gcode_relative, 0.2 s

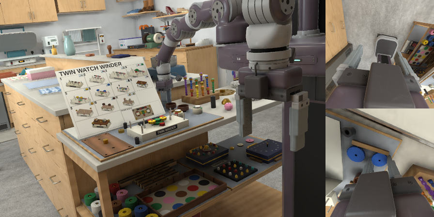R -42 -730 23, 0 0 -100, -88 -47 0, 41. L 405 175 195, 0 0 -100, 0 -100 0, 94. Base. Camera 842 469 401, -56 -79 -26, -79 60 -10

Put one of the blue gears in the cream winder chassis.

T1 G91 G1 X1.1 Y0.6 Z9.6 A0.0 B0.0 C0.0 S1.5
T2 G91 G1 X-0.1 Y-0.3 Z0.1
